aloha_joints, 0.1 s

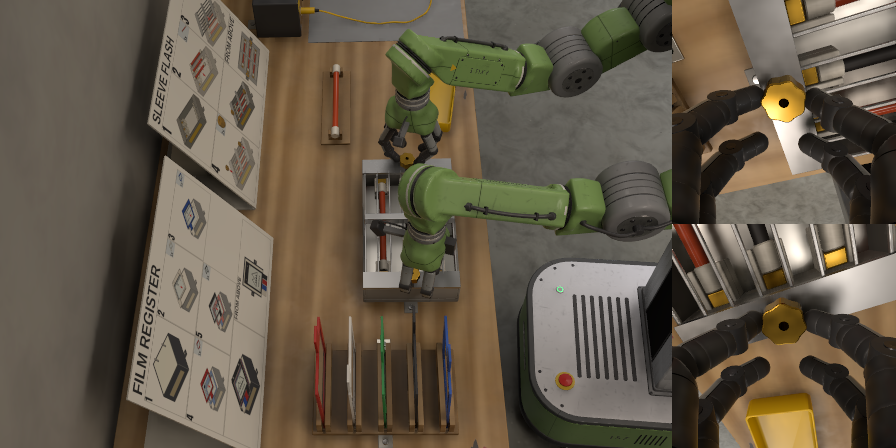R joints -20 18 35 63 113 157 145, 550 -24 78, 0 0 -100, 98 -22 0, 24, tips 19 -20 147, 18 20 147, -18 19 147, -18 -19 147. L joints 6 -14 88 31 132 132 -157, 516 245 77, 1 0 -100, -22 -97 0, 25, tips 18 20 147, 18 -21 147, -18 -19 146, -18 19 146. Torso joints 735. Base. Camera 540 963 1349, 9 -54 -84, -99 -9 -4
[0.109, -0.247, 1.537, 0.540, 2.304, 2.300, -2.745, 0.20, 0.018, 0.020, 0.147, 0.018, -0.021, 0.147, -0.018, -0.019, 0.146, -0.018, 0.019, 0.146, -0.354, 0.317, 0.604, 1.103, 1.964, 2.732, 2.536, 0.19, 0.019, -0.020, 0.147, 0.018, 0.020, 0.147, -0.018, 0.019, 0.147, -0.018, -0.019, 0.147, 0.735, 0.000, 0.000, 0.000]

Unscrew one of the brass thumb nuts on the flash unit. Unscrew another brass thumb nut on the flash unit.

[0.103, -0.248, 1.517, 0.573, 2.289, 2.323, -2.597, 0.08, 0.018, 0.017, 0.146, 0.018, -0.016, 0.145, -0.018, -0.017, 0.145, -0.018, 0.017, 0.145, -0.351, 0.315, 0.613, 1.091, 1.999, 2.693, 2.410, 0.07, 0.019, -0.013, 0.144, 0.018, 0.010, 0.143, -0.018, 0.011, 0.144, -0.018, -0.011, 0.144, 0.735, 0.000, 0.000, 0.000]
